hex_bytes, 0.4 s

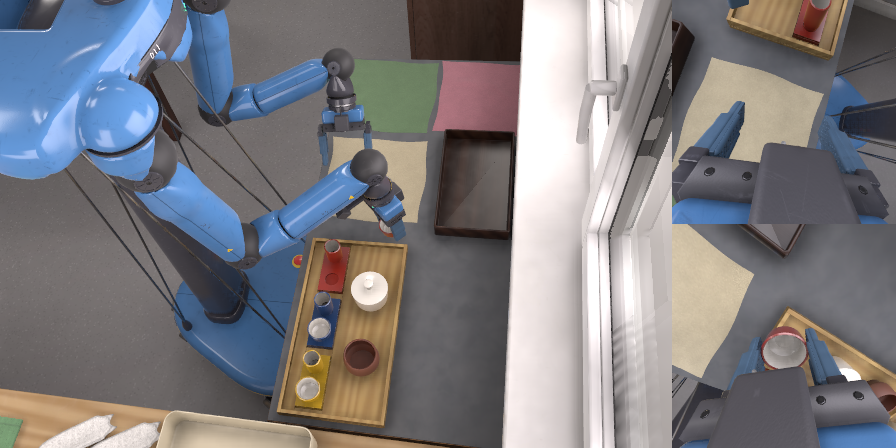R -73 1370 837, 12 99 -2, 55 -9 -83, 52. L -171 1354 1027, -2 82 -58, -100 0 4, 94. Base. Camera 1479, -12 84 52, 99 14 0

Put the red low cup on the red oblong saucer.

5147E370C78C85C4D777F800800800800800800000800800800
